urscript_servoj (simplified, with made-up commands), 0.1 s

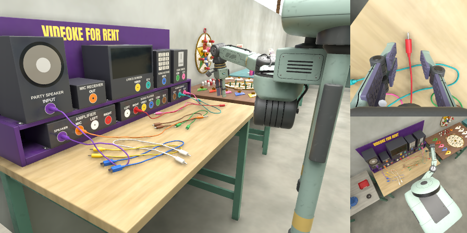R joints 80 103 -88 51 90 -102 106, 590 -564 81, -11 -11 -99, -69 72 0, 38. Torso joints 560. Base. Camera 130 733 369, 49 -82 -31, -86 -52 1
servoj([1.3989, 1.7939, -1.5376, 0.8912, 1.5744, -1.7798, 1.8582])
rq_move(175)
set_torso([0.560])
set_base([0.000, 0.000, 0.0000])

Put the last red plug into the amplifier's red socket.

servoj([1.4022, 1.7917, -1.5490, 0.9057, 1.5821, -1.7666, 1.8598])
set_base([0.000, 0.000, -0.0002])
